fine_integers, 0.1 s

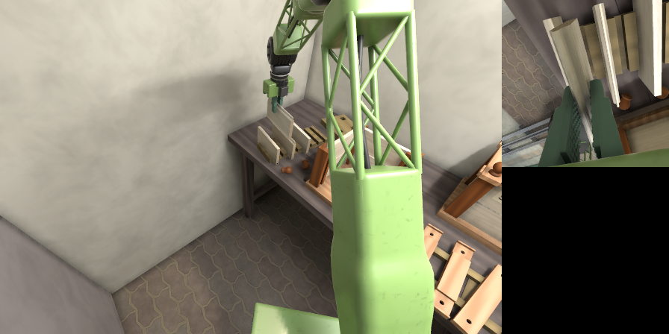R 858 246 202, 0 0 -100, 59 -81 0, 12. Base. Camera 20 208 723, 69 12 -71, 17 -99 0
85781,24605,20203,-29870,-9686,-17,1207,0,0,0

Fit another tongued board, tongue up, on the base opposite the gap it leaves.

83785,22639,24803,-29784,-9946,-17,0,6,-1,2
